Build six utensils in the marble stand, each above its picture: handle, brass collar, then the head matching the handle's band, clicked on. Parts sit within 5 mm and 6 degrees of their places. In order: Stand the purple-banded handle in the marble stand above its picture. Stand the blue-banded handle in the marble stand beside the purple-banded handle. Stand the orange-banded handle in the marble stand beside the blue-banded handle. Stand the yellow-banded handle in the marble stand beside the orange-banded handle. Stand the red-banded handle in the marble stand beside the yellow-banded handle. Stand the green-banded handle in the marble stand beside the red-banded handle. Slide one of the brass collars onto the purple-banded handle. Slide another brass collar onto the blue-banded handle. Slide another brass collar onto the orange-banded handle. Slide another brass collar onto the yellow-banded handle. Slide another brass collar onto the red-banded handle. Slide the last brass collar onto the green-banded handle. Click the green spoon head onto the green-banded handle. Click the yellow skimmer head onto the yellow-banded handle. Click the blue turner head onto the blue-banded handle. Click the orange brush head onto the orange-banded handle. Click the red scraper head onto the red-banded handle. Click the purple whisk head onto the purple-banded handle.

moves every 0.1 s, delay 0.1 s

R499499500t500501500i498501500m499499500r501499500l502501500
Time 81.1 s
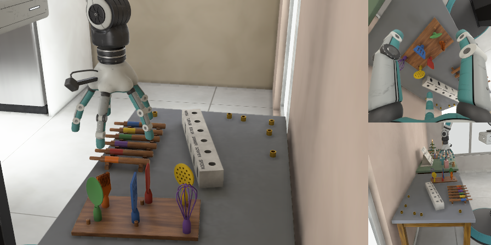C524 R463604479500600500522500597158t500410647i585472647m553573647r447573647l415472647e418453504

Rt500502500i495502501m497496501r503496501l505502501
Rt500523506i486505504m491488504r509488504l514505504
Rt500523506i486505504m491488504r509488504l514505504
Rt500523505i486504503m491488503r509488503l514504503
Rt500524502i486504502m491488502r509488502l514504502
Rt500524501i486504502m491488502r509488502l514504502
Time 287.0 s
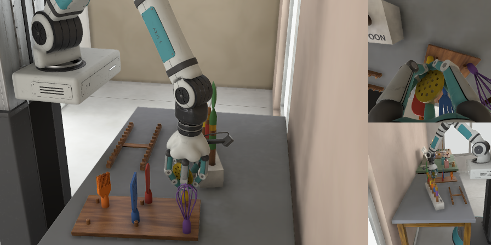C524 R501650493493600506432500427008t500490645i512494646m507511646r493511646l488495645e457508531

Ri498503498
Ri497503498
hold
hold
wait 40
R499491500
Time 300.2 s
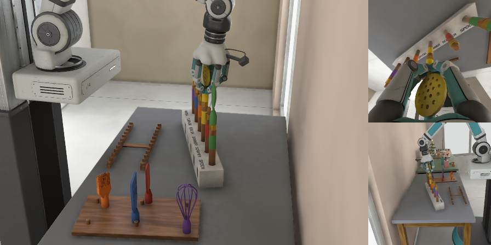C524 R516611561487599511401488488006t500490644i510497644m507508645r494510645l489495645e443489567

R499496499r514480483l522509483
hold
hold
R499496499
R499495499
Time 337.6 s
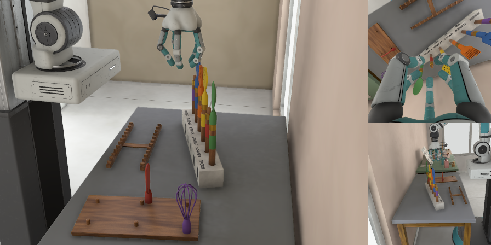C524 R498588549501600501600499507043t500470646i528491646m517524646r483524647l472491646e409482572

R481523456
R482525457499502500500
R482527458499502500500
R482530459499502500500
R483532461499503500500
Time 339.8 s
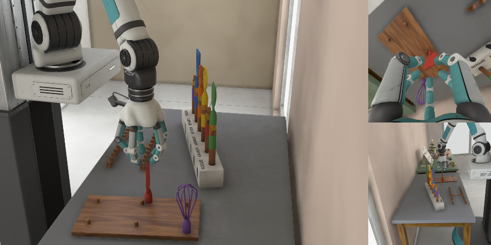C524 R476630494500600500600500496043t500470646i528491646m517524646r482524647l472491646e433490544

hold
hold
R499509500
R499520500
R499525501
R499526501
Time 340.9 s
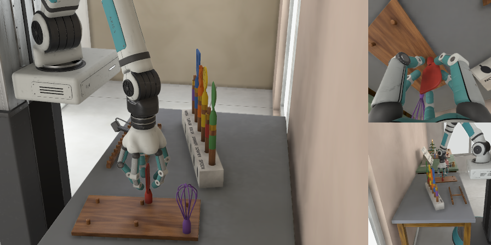C524 R477649494500600500600500496043t500470646i528491646m517524646r482524647l472491646e443498533

hold
hold
hold
Rt500503500i497501500m498497500r502497500l503501500
Rt500506500i494502500m496495500r504494500l506502500
Rt500509500i491503500m495492500r506492500l509503500
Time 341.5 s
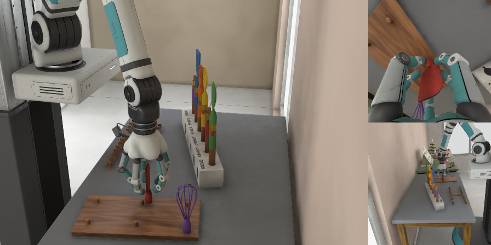C524 R477651494500600500600500496042t500471646i528491647m517524646r483524647l472491646e444500531

Rt500510500i489503500m494491500r507491500l511503500
Rt500511500i488503500m493490500r507490499l511504500
Rt500504499i496501498m498497498r503496498l504501498
Rt500509495i486505492m491488492r509488492l514505492
Rt500515490i477508483m486480483r514480483l523508483
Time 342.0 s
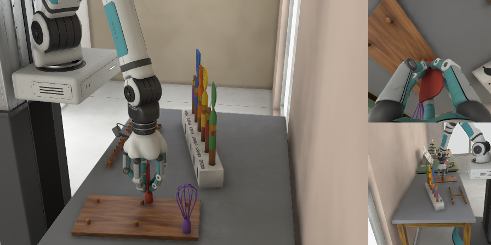C524 R477651494500600500600500496015t500485646i515494647m510513647r491513647l484494647e444500531

Rt500519487i472510478m482475478r518475477l528511478
Rt500511493i481508486m488483486r512482485l518508487
Rt500504498i490506494m494490493r507489493l509506494
Rt500497501i499503499m499498499r501497499l500503500
Rt500495502i503503501m501500500r499499500l497502501
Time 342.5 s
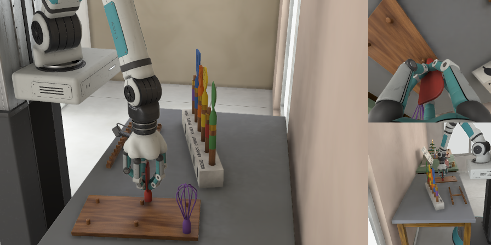C524 R477651494500600500600500496006t500490643i510494644m506510644r494510644l490494643e444500531

Rl497503501
Rm500499500r501498499
Rl499503500
Rt500508496i490506493m493489492r508488492l510506493
Rt500516490i479509484m486479483r514478482l521509484
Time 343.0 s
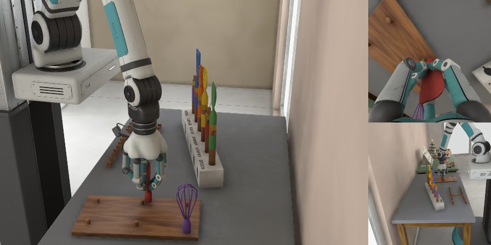C524 R477651494500600500600500496013t500485645i512495645m508512645r493512645l487494645e444500531

Rt500519488i474510479m483476478r517475477l525511480
Rt500511493i482508487m488482486r512482485l517509487
Rt500504498i491506494m494490493r506489492l509506494
Rt500497501i500504500m499497499r501496498l500504500
Rt500495502i504503502m501500501r498499500l496502502
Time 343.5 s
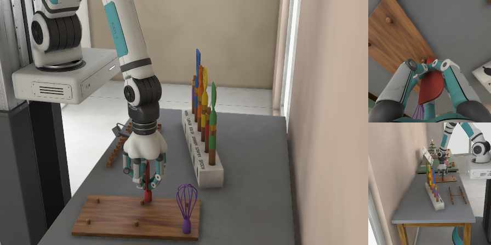C524 R477651494500600500600500496006t500489643i510494643m506510644r494510644l490494643e444500531

Ri503503501
Rr500498499
Rt500503498i496504497m497494496r503493496l503505497
Rt500512493i484508488m490484487r511483487l515508489
Rt500519487i474511478m484476477r517475477l525511479
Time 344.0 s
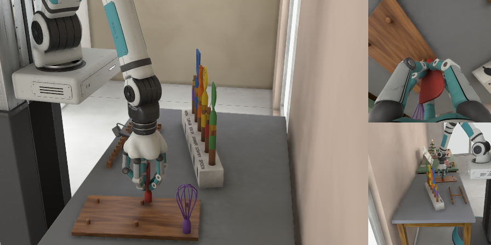C524 R477651494500600500600500496012t500486644i512495645m507512645r493512645l488494644e444500531

Rt500512493i482509487m488482486r512481485l518509487
Rt500504498i491506494m494490493r507489492l508506494
Rt500497501i500504500m499497499r501496498l500504500
Rt500495502i504503501m502500500r498499500l496503502
Ri503503501m502499500
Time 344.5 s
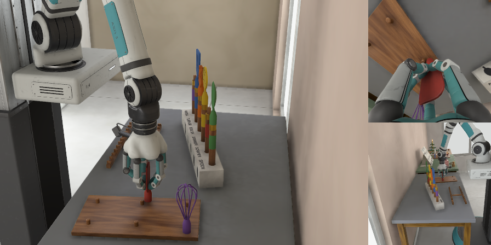C524 R477651494500600500600500496008t500488643i510495644m506511644r494510644l489494643e444500531

Rl497503501
Rt500503499i496504498m497494497r503493497l503504498
Rt500512493i484508489m490484488r511483487l515508489
Rt500519487i475511479m484476478r517475477l525511479
Rt500512493i482508487m488482486r512481485l517509487
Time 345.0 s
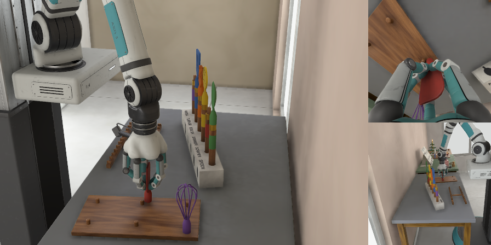C524 R477651494500600500600500496007t500489642i510495643m506510644r494510644l490495643e444500531

Rt500504498i491506494m494489493r507489492l508506494
Rt500497502i500503500m500497499r501496498l500503500
Rt500495502i504503501m502500500r499499500l496502502
Rm502499500
Rm501498500l497503501
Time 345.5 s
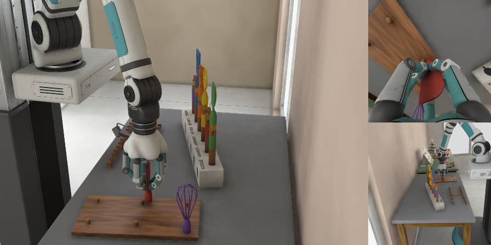C524 R477651494500600500600500496012t500486644i512495644m507512645r493512645l488494644e444500531

Rt500503499i496504498m497493497r503493497l503505498
Rt500512493i484507489m489483488r510483487l515508489
Rt500519487i475510479m484476478r516475477l525511479
Rt500515491i479510483m486479482r514478481l521510483
Rt500507496i487508491m492486490r509485489l512508491
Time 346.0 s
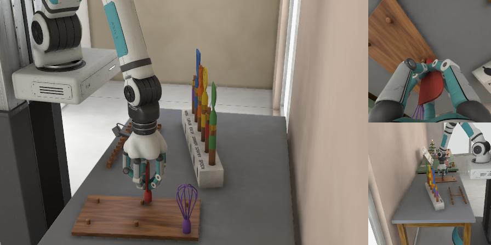C524 R477651494500600500600500496006t500490642i509495643m506510643r494509644l490495643e444500531

Rt500501500i496505498m497493496r504493496l504505498
Rt500495502i504503502m502500501r498499500l495503502
hold
Rt500497501i503503501
Rr500497499l498503500
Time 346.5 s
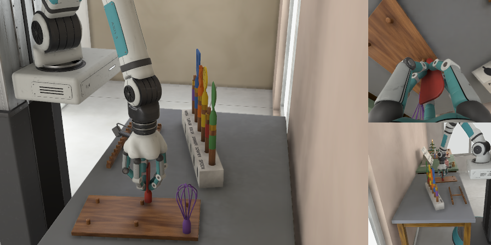C524 R477651494500600500600500496013t500485644i512495644m507512645r493512645l488494644e444500531

Rt500508496i491506493m494488492r507488492l510506494
Rt500516491i480509484m487479483r514479483l521509485
Rt500519488i475511479m484476478r517475477l525511480
Rt500510493i484508488m489483486r511482486l516508488
Rt500503498i492506495m495490494r506490493l507506495
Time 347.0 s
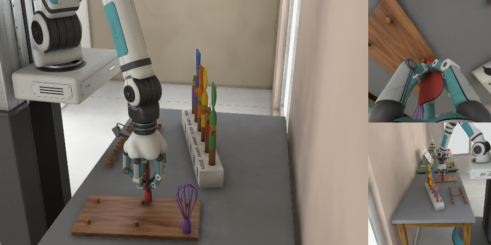C524 R477651494500600500600500496006t500490642i510495643m506510644r494510644l490495643e444500531

Rt500497501i501504500m500498499r500497498l498503500
Rt500495502i504503502m502500500r498499500l495503502
hold
Rt500498501l497503501
R499495501t500507497i492506495m494489494r506489493l508506495
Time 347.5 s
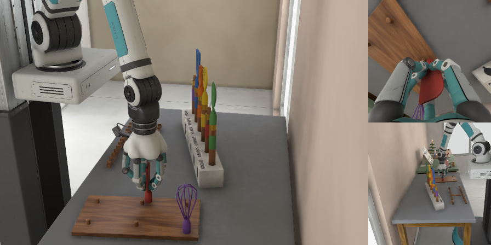C524 R477651494500600500600500496013t500484644i512495644m508512645r493512645l488495644e444500531

R499486501t500516491i481509486m487480485r513479484l519509486
R500477501500502500500t500519487i475511479m484476478r517475477l525511479
R501471502500507500500t500512492i482509485m488481484r513480484l518509486
R502469504500513500500t500505497i490507493m493488492r507487491l510507493
R503473506500516500500t500498501i499504499m499495498r502495497l501504499
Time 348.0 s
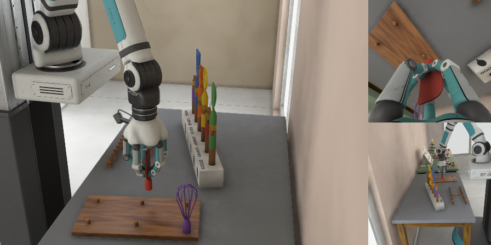C524 R478641495500600500599500488006t500490642i510495643m506510644r494510644l490495643e440495537

R504478506500518500500t500495502i505503502m502500501r498499500l495503502
R505480507500519500500
R506480507501519500500i503503501
R507480508501518500500t500501500i499504499m499496498r502495498l501503499
R507481509500518500500t500510494i487507490m492485489r509485489l513507491
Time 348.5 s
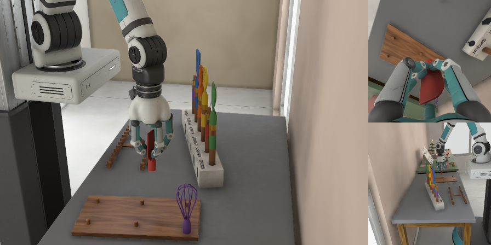C524 R481629498500600500589500454013t500485644i512495645m507512645r492512645l488495644e434490545

R507481509500519500500t500518489i476510481m485477480r516476479l523510482
R507481509500519500500i477510481m485477480l523510482
R507482509500519500500t500508495i486508490m490485488r510484488l514508490
R508482510500519500500t500502499i494506496m496492495r504491494l505506496
R508483510500518500500t500495502i503503501m502499500r499498500l496503501
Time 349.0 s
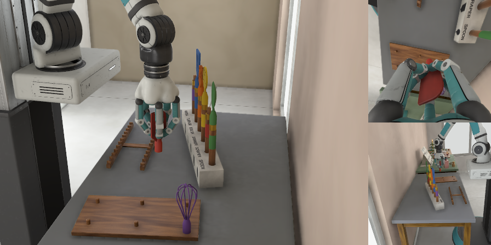C524 R485619504500600499567500426006t500489642i510495643m506510644r494510644l490495643e430486553

R508483511501518500500t500495502i504503502m502500501r498499500l495503502
R509483511501519499500
R509483511500519499500l498503501
R509484511500518500500t500506497i493505495m495490494r505490494l507505496
R509484511500518500500t500515492i481509486m488481485r513480485l519509487
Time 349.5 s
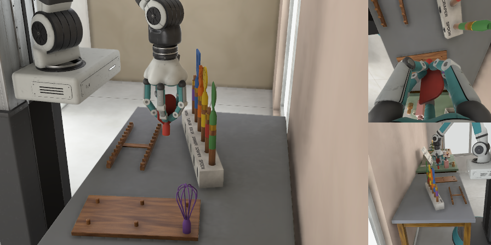C524 R490609510500600500537500407013t500484644i512495645m508512645r493512645l487495644e426485558

R509484511500519500500t500519488i475511479m484475477r517475477l525511479
R509484511500519500500t500512493i481509486m488481484r513480484l518509486
R510485512501519500500t500505497i490507493m493488491r507487491l510507493
R510485512501519500500t500498501i498504499m498495498r502495497l501504499
R510485512500518500500t500495502i504503502m502500500r498499500l495502502
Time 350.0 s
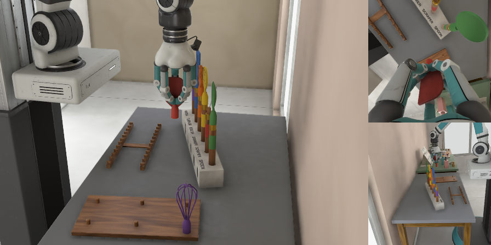C524 R496601516500600500501500400007t500489642i510495643m506510644r494510644l490495643e424484562

R510486513500518500500t500496502m502499500l496503501
R511487513500519499500l497503501
R511487513500519499500t500501500i499504499m499496498r501495498l501504499
R510487514501519500500t500510494i487507491m491485490r509485490l513507491
R511488514501518500500t500518488i477510481m485477480r515476479l523510481
